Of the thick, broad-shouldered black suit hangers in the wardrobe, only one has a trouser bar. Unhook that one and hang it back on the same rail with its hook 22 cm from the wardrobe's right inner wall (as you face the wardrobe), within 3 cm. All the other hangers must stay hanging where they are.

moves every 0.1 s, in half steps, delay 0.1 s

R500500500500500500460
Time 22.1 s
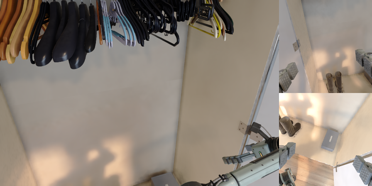C527 R590628384467573560588500548116e533607322 L441627261475507597596491526116e459704179

R500494513501500496460
R500486534502500488460
R500478558503502480500
R499472578506502472500
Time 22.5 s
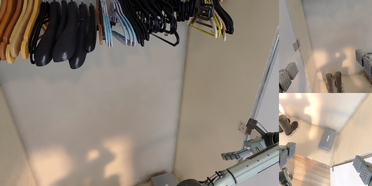C527 R591625391474575561588492547111e532607326 L441627261475507596596491526116e459704179

R495466590508502467460
R489466592509502465460
R484466588509504463460
R481468585509504463500
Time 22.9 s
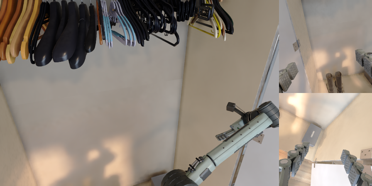C527 R589618411495576564583467545056e525611336 L441627261475507596596491526116e459704179

R477470579511502464500
R473472573511502464500
R467472567510502461500
R464474561510502461500
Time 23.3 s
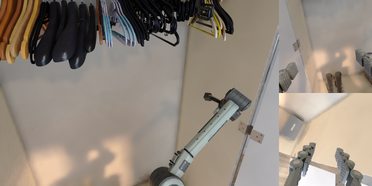C527 R583612428517570569570442541046e517619344 L441627261475507596596491526116e459704179

R461476558511502464500
R457478552511502464500
R452480548511502464500
R448480543511502464500
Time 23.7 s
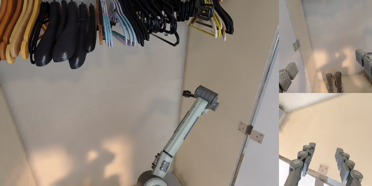C527 R575607438535559573554424536046e510626348 L441627261475507596596491526116e459704179

R446480537509502463500
R443482534509502463500
R441484532511500464500
R438486528511500464500
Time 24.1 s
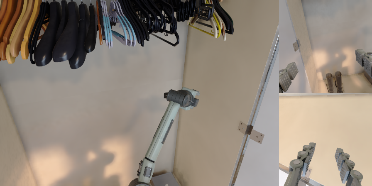C527 R561603448551539576528408528046e500641351 L441627261475507596596491526116e459704179

R433486524509502463500
R432488522509502463500
R432488517511500464500
R429488512511500464500
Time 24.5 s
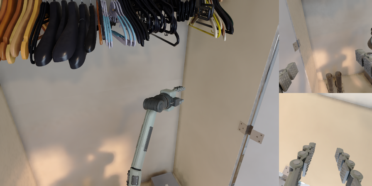C527 R548600452560520578504402522046e495652353 L441627261475507596596491526116e459704179

R426490511511502464500
R424492510511502464500
R424492508509500463500
R422492503509500463500
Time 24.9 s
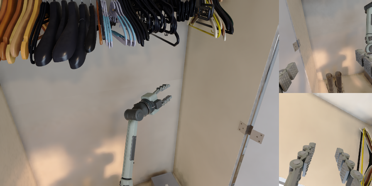C527 R531598454563496578477404514046e491666354 L441627261475507596596491526116e459704179

R421494501511500464500
R421496501511500464500
R422496499511500464500
R422496497511500464500
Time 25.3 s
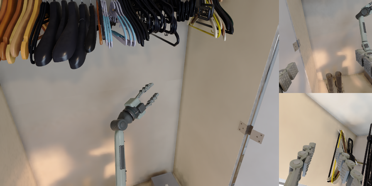C527 R511597455557470576448415506046e489681356 L441627261475507596596491526116e459704179

R420498496511500464500
R421498494513500464500
R422500492513500464500
R424500493513500464500
